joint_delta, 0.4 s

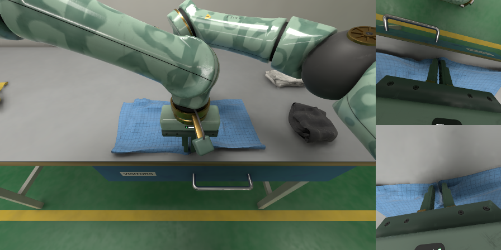R joints 120 1 -98 57 -110 111 14, 634 4 158, -11 1 -99, 9 -100 -2, 18. L joints 141 9 -113 108 135 -78 110, 470 -5 158, -1 0 -100, 1 100 0, 6. Torso joints 99. Base. Head 0 50. Camera 266 0 485, 64 0 -77, 0 -100 0

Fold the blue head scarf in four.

R496497501499499495505495 L500500500500500500499501 B500500500
